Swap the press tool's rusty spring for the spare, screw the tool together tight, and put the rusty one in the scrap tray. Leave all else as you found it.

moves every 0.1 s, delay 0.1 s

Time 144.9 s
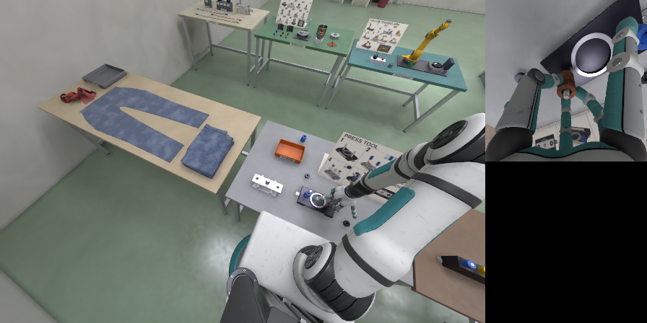C559 R622710314500600500543500590028t500479646i602467639m513518646r487517646l398467639e598553288

R500465499t500510495m495494496r506492495
R499463500t500511495m494493496r507491495
R498461504
R493467518
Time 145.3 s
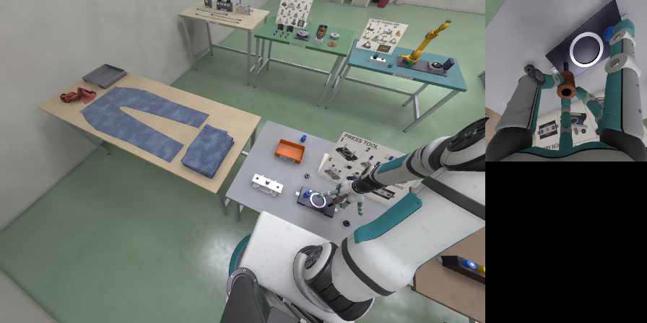C559 R622695315500600500543500590027t500479646i600467640m513518646r487517646l401468641e591544280

R488477534
R484488545
R483496549500499500500
R482499550
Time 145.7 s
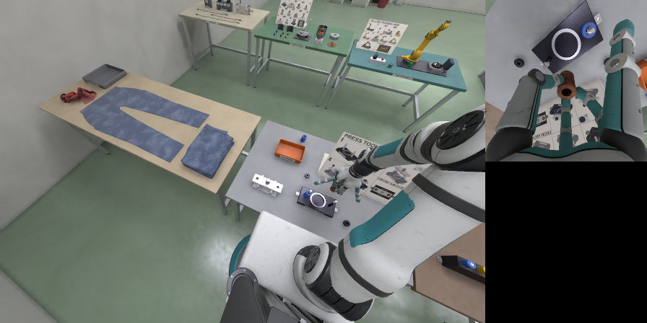C559 R617687330500600499543501590027t500479646i600467640m513518646r487517646l402468641e584541280

R482499550
R482499549501499500500
R482499549
R482499549501499501500
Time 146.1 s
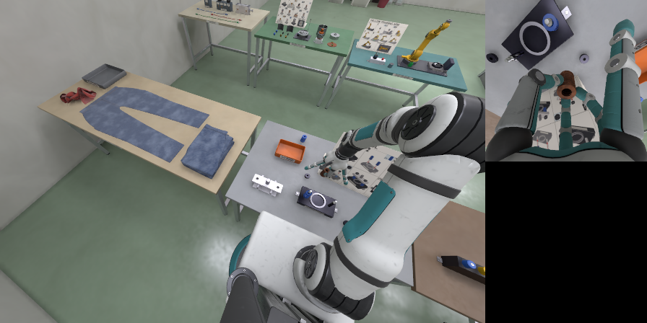C559 R609687352501600499542500591027t500479646i600467640m513518646r487517646l402468641e581546290

R483498550
R483499550501499500500
R483499549
R482499549500499500500
